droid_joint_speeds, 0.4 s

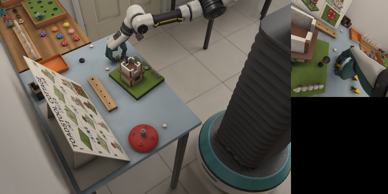R joints 28 30 58 28 -51 -3, 548 -510 818, 0 1 -100, 97 -23 0, 23, tips 15 28 124, 23 65 126, 6 66 126, -10 40 66, -21 39 59. Torso joints 402. Base. Camera 891 305 1684, -31 -51 -80, -85 53 -2

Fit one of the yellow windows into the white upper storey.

[0.01, -0.01, -0.01, -0.04, -0.01, 0.00, 0.90, 0.000, 0.016, 0.000, 0.000, -0.021, 0.000, 0.000, -0.021, 0.000, 0.000, 0.000, 0.000, 0.000, 0.000, 0.000, 0.000, 0.000, 0.000, 0.000]
